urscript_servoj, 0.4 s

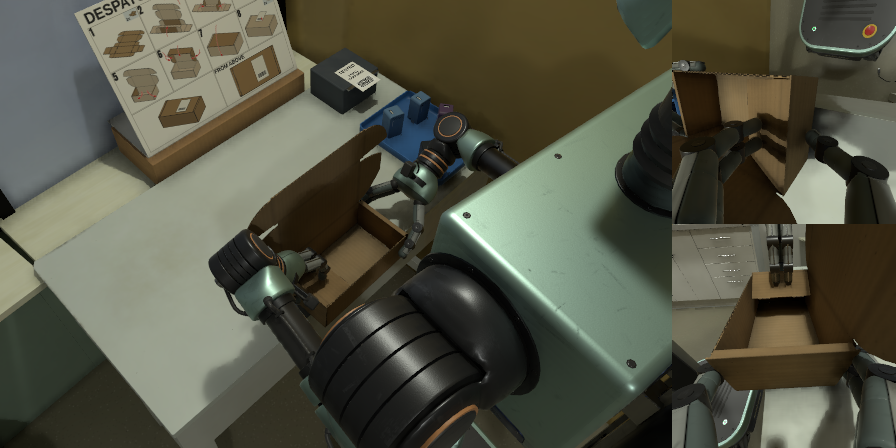R joints 11 9 72 70 -96 -12, 438 -105 39, -13 87 -47, 99 15 0, 117, tips 0 -67 146, 12 67 147, -12 66 147. L joints -4 -8 109 22 -99 -77, 411 87 55, 8 -49 -87, -14 85 -50, 46, tips 0 32 145, 12 -32 146, -12 -31 147. Torso joints 716. Base. Camera -22 375 926, 47 -38 -80, -60 -80 3
servoj([0.1870, 0.1585, 1.2524, 1.2140, -1.6817, -0.2113]) # right
rq_move(19) # right
set_thumb([0.000, -0.067, 0.146]) # right
set_index([0.012, 0.067, 0.147]) # right
set_middle([-0.012, 0.066, 0.147]) # right
servoj([-0.0727, -0.1420, 1.9067, 0.3814, -1.7344, -1.3439]) # left
rq_move(162) # left
set_thumb([0.000, 0.032, 0.145]) # left
set_index([0.012, -0.032, 0.146]) # left
set_middle([-0.012, -0.031, 0.147]) # left
set_torso([0.716])
set_base([0.000, 0.000, 0.0000])

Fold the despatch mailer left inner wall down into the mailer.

servoj([0.1876, 0.1585, 1.2514, 1.2147, -1.6818, -0.2100]) # right
rq_move(49) # right
set_thumb([0.000, -0.062, 0.147]) # right
set_index([0.012, 0.062, 0.149]) # right
set_middle([-0.012, 0.060, 0.148]) # right
servoj([-0.0690, -0.1443, 1.8995, 0.3703, -1.7354, -1.3448]) # left
rq_move(172) # left
set_thumb([0.000, 0.029, 0.146]) # left
set_index([0.012, -0.030, 0.146]) # left
set_middle([-0.012, -0.028, 0.147]) # left
set_base([0.000, 0.000, -0.0002])
